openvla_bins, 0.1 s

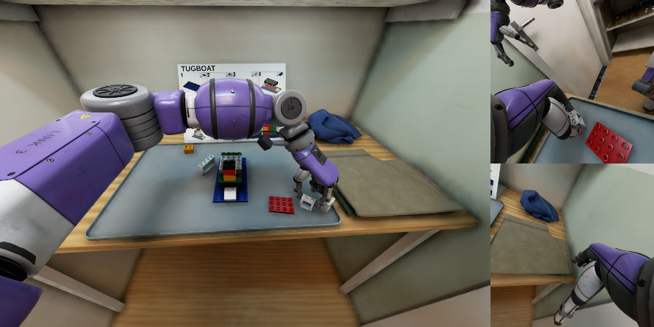R 451 56 253, 0 77 64, 48 -56 68, 96, tips 15 -12 123, 21 106 124, 4 106 125, -13 107 122. L 158 86 407, 0 77 63, -82 -37 45, 16, tips 15 -25 125, 15 -69 126, 6 -43 74, -10 -40 66. Base. Head 21 39. Camera 369, 0 -77 -63

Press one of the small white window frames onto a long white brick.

128 128 128 128 128 128 255 128 128 128 128 128 128 128 128 128 128 128 128 126 123 125 130 125 126 2 129 121 126 130 136 126 128 128 127 128 127 126 128 128 128 128 128
